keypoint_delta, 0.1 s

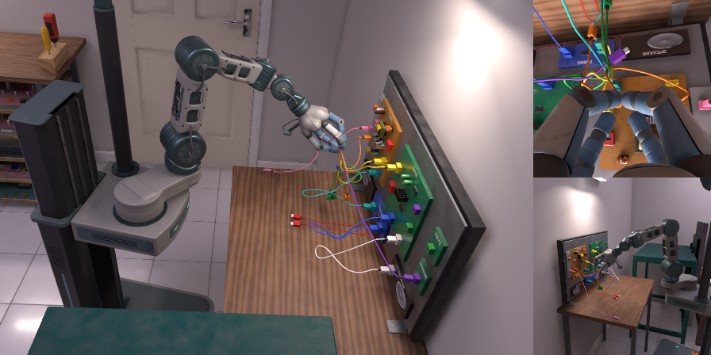R 299 793 1186, 75 64 -14, 58 -54 61, 20, tips 0 -13 159, 12 0 158, 0 26 158, -25 0 157. Base. Camera 1068, 6 62 78, 100 -9 0

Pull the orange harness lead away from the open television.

R499497505503497503498502498t500503499i495500498m500501500r499500500 B500500500
